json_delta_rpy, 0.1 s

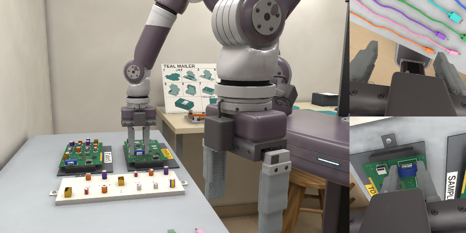R 334 -407 44, 0 1 -100, 96 -29 0, 30. L 430 149 132, 0 0 -100, 0 -100 0, 94. Base. Camera 688 446 319, -47 -86 -19, -88 48 0

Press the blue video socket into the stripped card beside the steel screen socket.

{"right": {"grip": 0.00}}
